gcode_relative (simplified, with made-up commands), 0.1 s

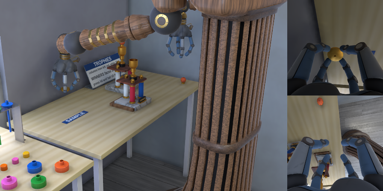R 443 -416 269, 0 0 -100, -70 72 0, 63, tips 0 -41 179, 41 0 179, 1 41 179, -41 0 179. L 862 134 97, 8 1 -100, -63 -77 -6, 49, tips 0 35 178, 35 0 178, 0 -34 178, -34 0 178. Base. Camera -778 1442 874, 58 -72 -37, -77 -63 2

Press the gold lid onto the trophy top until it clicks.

T1 G91 G1 X0.0 Y0.0 Z0.0 A0.0 B0.0 C0.0 S62.4
T2 G91 G1 X-15.2 Y-12.1 Z13.4 A0.5 B0.2 C-2.9 S34.7
